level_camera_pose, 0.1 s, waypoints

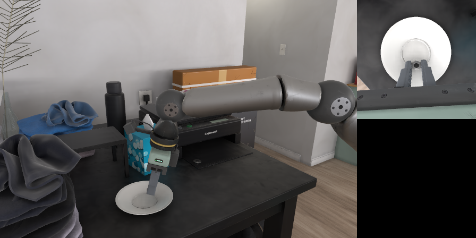R -69 368 584, -24 97 0, 2 0 100, 18. Camera 414, 0 30 95, 100 0 0
R483592396476597500502500600018

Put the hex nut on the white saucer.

R483593396476597500502500600000
